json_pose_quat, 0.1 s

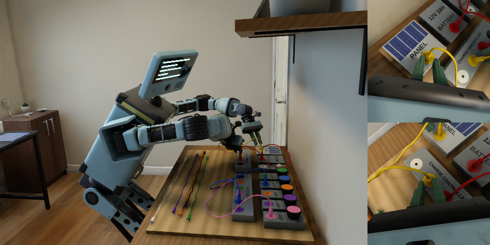R 555 75 78, 32 56 -76, 87 -49 1, 19. L 661 196 82, 34 -56 -75, -87 -50 -1, 19. Base. Camera 573 -1447 631, -19 95 -25, 98 18 -6
{"right": {"position": [0.555, 0.075, 0.078], "rotation": [0.170, -0.808, -0.478, -0.300], "gripper": 0.019}, "left": {"position": [0.661, 0.196, 0.082], "rotation": [0.171, 0.810, -0.469, 0.307], "gripper": 0.019}, "base": [0.000, 0.000, 0.000]}

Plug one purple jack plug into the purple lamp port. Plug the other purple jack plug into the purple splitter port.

{"right": {"position": [0.542, 0.059, 0.093], "rotation": [0.135, -0.814, -0.504, -0.257]}, "left": {"position": [0.644, 0.210, 0.104], "rotation": [0.136, 0.816, -0.496, 0.263]}}
